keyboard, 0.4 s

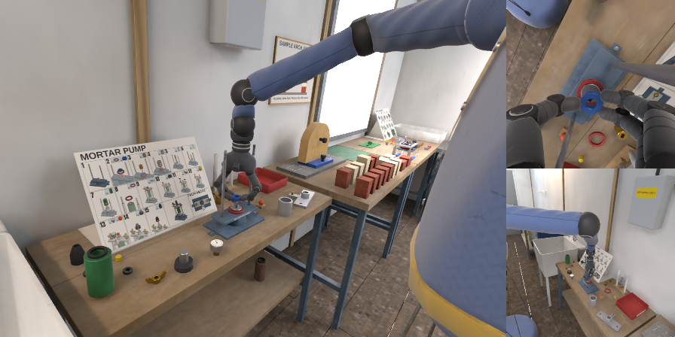R -18 430 907, 0 100 0, -98 0 18, 27, tips 0 -26 159, 15 24 160, -15 23 160. Base. Camera 528, 3 33 94, 100 -9 0

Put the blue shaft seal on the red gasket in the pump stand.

> d2 f5 x15
